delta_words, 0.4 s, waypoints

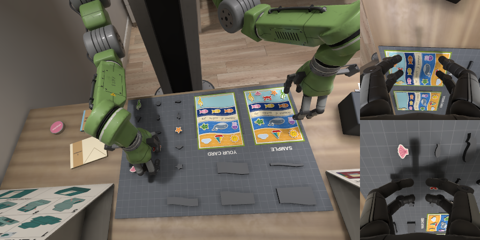R -171 577 181, 9 100 1, -3 0 100, 21, tips 19 -19 131, 18 19 131, -18 18 131, -18 -18 131. L 278 534 317, 0 100 0, 3 0 -100, 76, tips 18 46 147, 18 -46 147, -18 -46 147, -18 46 147. Base. Camera 1415, -13 88 47, 99 15 0

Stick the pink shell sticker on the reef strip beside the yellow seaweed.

R left 50 down 1 near 29 tipaway 0 open 1t500500500i500500500m500500500r500500500 L right 0 tipaway 0 open 1t500500500i500499500m500499500r500500500 B500500500
